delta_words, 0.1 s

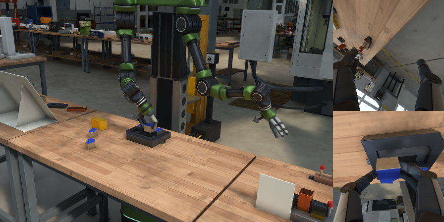R -80 627 1613, 17 94 30, -82 -3 57, 40, tips 0 -29 144, 12 29 146, -12 29 146. L 582 595 1453, 46 77 -45, 11 46 88, 126, tips 0 75 145, 12 -74 147, -12 -74 147. Base. Camera 1621, 1 32 95, 100 -2 0

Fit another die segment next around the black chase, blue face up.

R down 1 cw 1 close 15t500528489i500479493m500478493 L right 0 tipaway 0 B500500500
